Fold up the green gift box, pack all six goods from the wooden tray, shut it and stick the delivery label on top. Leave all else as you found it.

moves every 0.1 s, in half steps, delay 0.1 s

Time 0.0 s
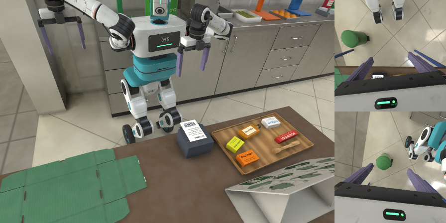C542 R395610468500600500587500549128e461576457 L538626461500600500587500549128e582591513

hold
R500494500 L500494500
R500480500e500482500 L500480500e500482500
R500464500e500464500 L500464500e500464500
R499456502e500456500 L500456500e500456500
R500454500e499456502 L500454500e498456499
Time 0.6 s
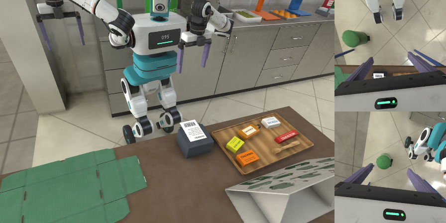C542 R395602468500600500587500549128e461569457 L539619461500600500587500549128e581585513

R500460500e500460500 L500458500e500458500
R500472500e502466497 L500472500e504468500
hold
hold
hold
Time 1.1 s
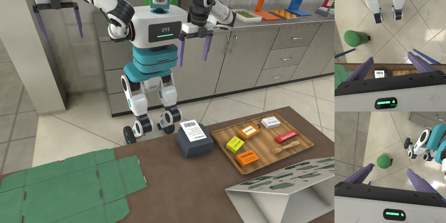C542 R395596468500600500587500549128e461562457 L539613461500600500587500549128e582578513

hold
hold
hold
L499500497
L498504492496500502500
L496508486494500503500
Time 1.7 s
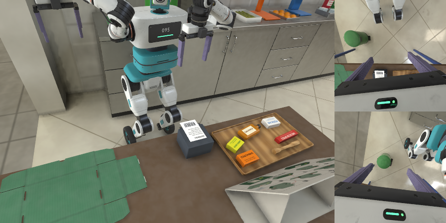C542 R395596468500600500587500549128e461562457 L538613461500600500587501549128e582578513

L496512479491498504500
L493514468487498506500
L492518463485498510500
L491520456482498510500
L490520450477498512500
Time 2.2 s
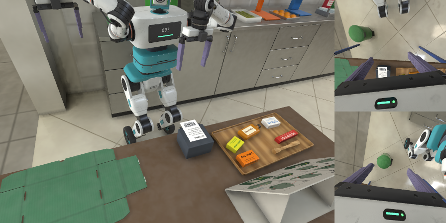C542 R395596468500600500587500549128e461562457 L537617453493599488586512549128e584583513

L488520445474498513500
L488518437473498514500
L486514434469498517500
L486510434465498517500
L487504432462500517500
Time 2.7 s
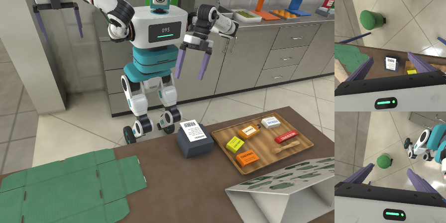C542 R395596468500600500587500549128e461562457 L533622436480591463582536545128e590592514

L484498433461502519500e527542513
L483490434458502520500e526544515
L485478438454502519500e527550518
Re500502500 L487466446449504519500e529548522
L490450454446506517500e529548526
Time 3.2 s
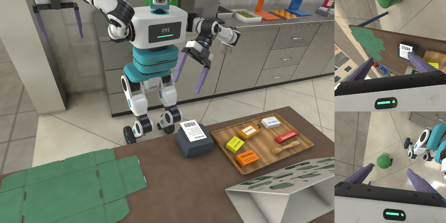C542 R395596468500600500587500549128e461562457 L528619418465564432573564523128e597605518

L492436465444508513500e526546527
L496420479439510509500e525542529
L497402498433510503500e527532532
L494386518426512496500e528526535
L489374542421516489500e526520534
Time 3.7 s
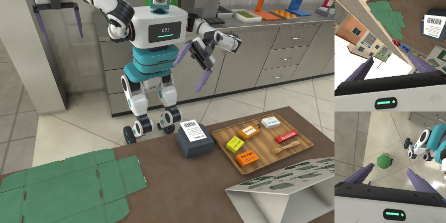C542 R395596468500600500587500549128e461562457 L526593413452507412568567469128e604614526

L483372569417520479500e525514533
L470380596414522468500e525504533
L456400618415522459500
L445430634418524454500e523492532
L441468641423526450500e521490531
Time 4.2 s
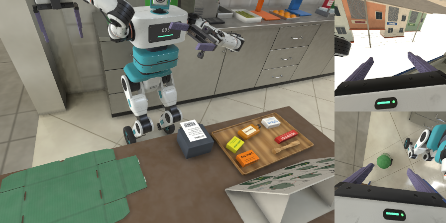C542 R395596468500600500587500549128e461562457 L519565438433465435567507426128e612614535

L438508642428528444500e520486530
L442542640434528438500e520486533
L451576631441528435500e517488531
L469606616447528432500e515488530
L489628598452526428500e513486529
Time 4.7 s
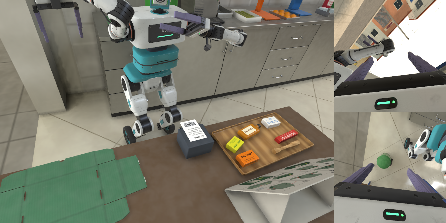C542 R395596468500600500587500549128e461562457 L504576476404484476528430434128e617611545

L511640580457524426500e513486529
L534646564464522426500e512484528
L556646547472518426500e512486528
L574636532475512428500e508486526
L590624520479510430500e511486529
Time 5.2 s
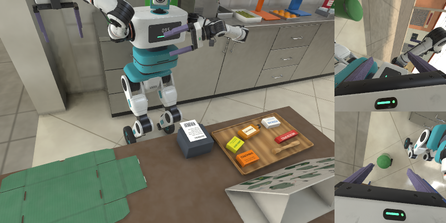C542 R395596468500600500587500549128e461563457 L515619495415551490454417467128e621608554

L604608512482506432500e506486525
L612592507487502435500e505488524
L615572505490500438500e504490521
Re501502498 L615556502491498444500e505490519
L611542500494496448500e504490516
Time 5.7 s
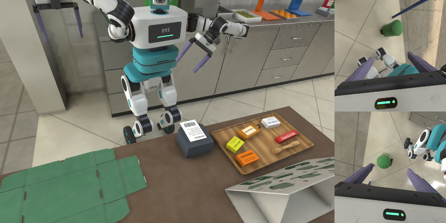C542 R395596468500600500587500549128e461563457 L543641497453587483416450478128e623606561

L603528502493494452500e504490514
L593516503495494458500e505494512
L583508505498494464500e504496509
L572504503498494468500e502496508
L560502505496494475500e501496510
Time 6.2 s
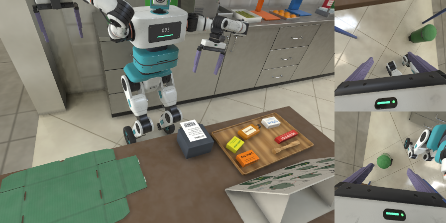C542 R395596468500600500587500549128e461562456 L571647497495597476404489474128e624604566

L548498505498494480500e500498507
L535498504499496486500
L521498503501496491500
L509498501500498496500
hold
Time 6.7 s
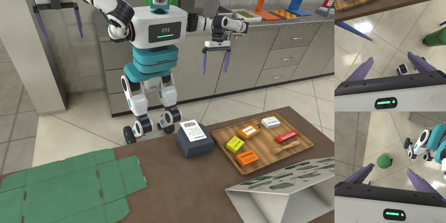C542 R395596468500600500587500549128e461563456 L580647498507597475404500470128e624604567

hold
hold
R499500502
R496498507503502502500
R492498514506504506500
R489498519507504508500e495518485
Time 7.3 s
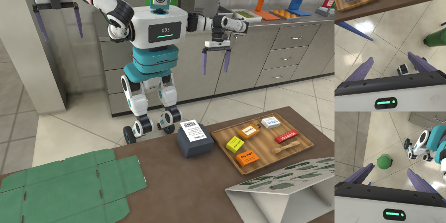C542 R394596469498600502588501547128e461563456 L580647498508597475404500471128e624604567

R488494525510506511500e489528480
R485492533514508513500e485534478
R485488538517510515500e485540475
R485482545519510518500e481546473
R488478549522512522500e478554471
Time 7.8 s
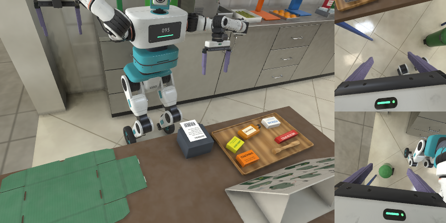C542 R390592480483597519591508540128e457573450 L580647498508597475404500471128e624604567

R496472551525514524500e475560471
R502464552529514526500e469566473
R509456552531514527500e461570475
R522450550534516529500e459576479
R535446544536516533500e456580484
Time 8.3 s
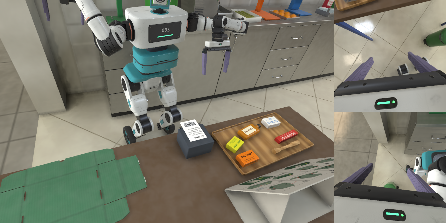C542 R392582493465582545592521532128e448591443 L580646498508597475404500471128e624604567

R547444534537516536500e453582489
R559446525539518537500e445584495
R572450516542520539500e438584503
R585458506544520540500e431580511
R596470494544520540500e429574519
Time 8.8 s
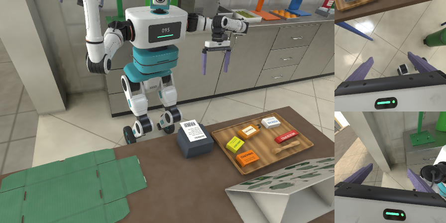C542 R410568499452542577585543530128e432614443 L580647498508597475404500471128e624604567

R610488497533530542500e427552522
R632510517501554547500e430506517
R645536525472572551500e432470513
R641566520456580560500e424454518
R620596508445586570500e414450528
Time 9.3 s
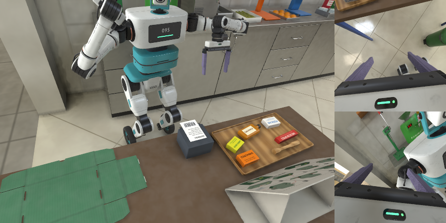C542 R446574501484529595561578487128e413615448 L580647498507597475404500471128e624604567

R596616491441590577500e414448536
R571626465445592574500e414456545
R547628439451594568500e416464553
R521624420454594563500e423470557
R495616409457594558500e428474564
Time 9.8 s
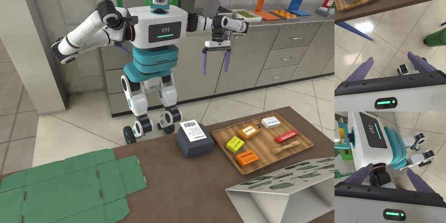C542 R463611487522576561455563437128e391605460 L580646498507597475404500471128e624603567

R473606403460590553500e432480569
R456594405462586545500
R476578414465560533500
R522564427466520519500
R558554437465496512500
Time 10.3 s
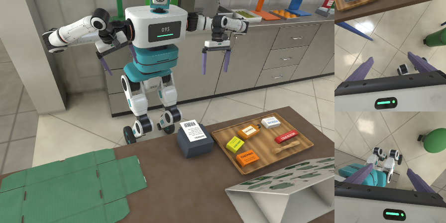C542 R458633466518595524412527460128e383603469 L580646498508597475404500471128e624603567

R568544447465488508500
R569536457468486502500
R568530463470486499500
R567524469471486497500
R564518475474486497500
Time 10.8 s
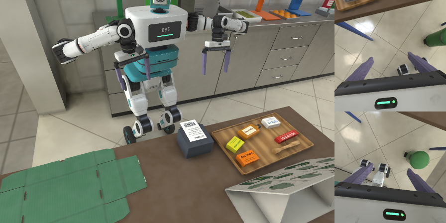C542 R476643454512599498417509445128e399607454 L580647498508597475404500471128e624603567

R558514480479488497500
R552510486481488496500
R544508491484490495500e516464488
R535504492487492495500
R526502495490494497500
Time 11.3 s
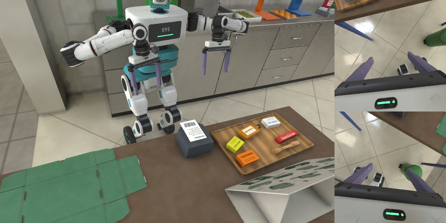C542 R489646450516597483423501436128e408604449 L580647498508597475404500471128e624603567

R517504498495496497500
R510500499
hold
hold
hold
B500500497
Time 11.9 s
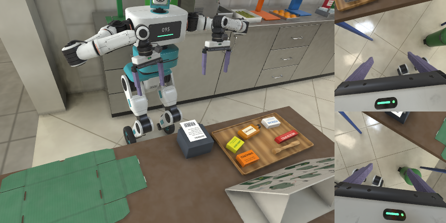C542 R492647450517597481424500435128e410604448 L580647498507597475404500471128e624603567

B500500491
B500500483
L500500500 B500500476
R498500499 B500500468
B500500460
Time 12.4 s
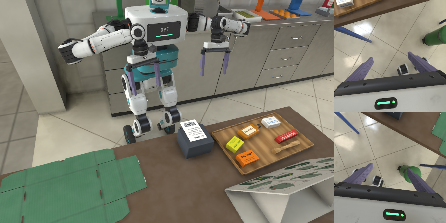C542 R482647450515597479419500442128e402604454 L574647490505597475402500480128e624603557

L498500499 B500500453
B500500447
R499500502 B500500442
B500500437
B500500432
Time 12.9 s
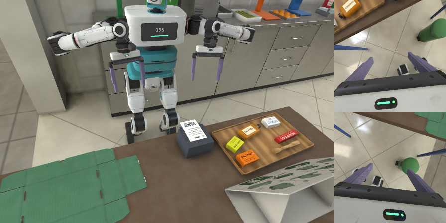C542 R460647453511597477409500459128e382604475 L559647475500597474400500499128e621603528

L498500499 B500500428
R498500499 B500500424
B500500422
B500500420
B500500420
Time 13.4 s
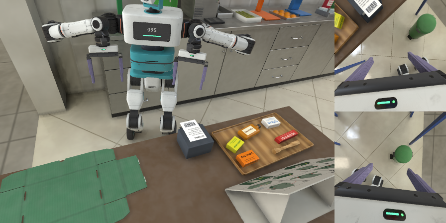C542 R430647466504597474401501487128e361604511 L531647458493597475404500529128e606603490

B500500420
B500500420
B500500421
B500500424
B500500427
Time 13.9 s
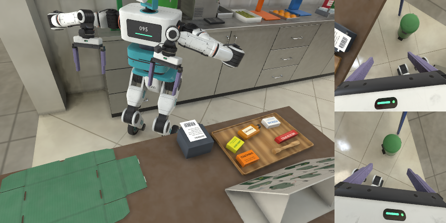C542 R405647488496597474402501518128e353604552 L498647450486597479417500556128e579603458

B500500431
B500500435
B500500440
B500500446
B500500453
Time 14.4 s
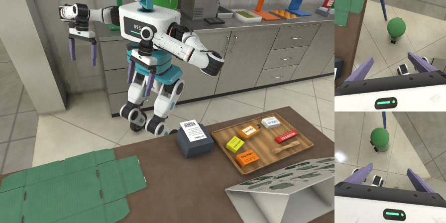C542 R389647513489597476410501543128e355604585 L469647451481597483435500576128e552603439

R501500498 B500500459
L501500498 B500500466
B500500473
L503500499 B500500481
B500500489
